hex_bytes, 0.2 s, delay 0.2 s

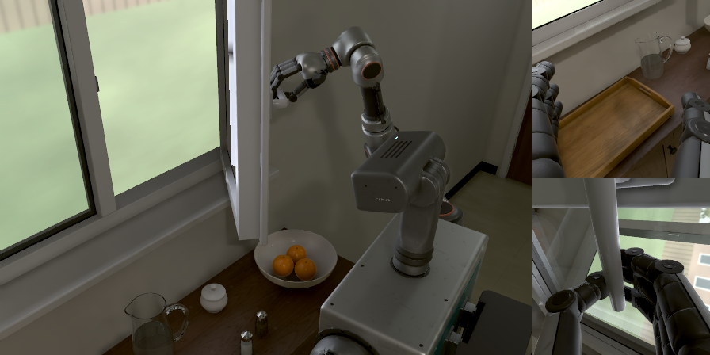R 21 488 1248, -88 47 -10, -46 -88 -8, 0, tips 0 -11 144, 23 -6 141, 0 2 145, -23 -2 142. L -263 907 564, -32 19 93, 90 35 24, 126, tips 0 76 145, 23 -74 147, 0 -74 147, -23 -74 147. Base. Camera 1255, 1 51 86, 100 -1 0

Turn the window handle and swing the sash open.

7B17356837E38FB76FFFA800800800800800800800800800800800800800800800800800800000800800800800800800800800800800800800800800800
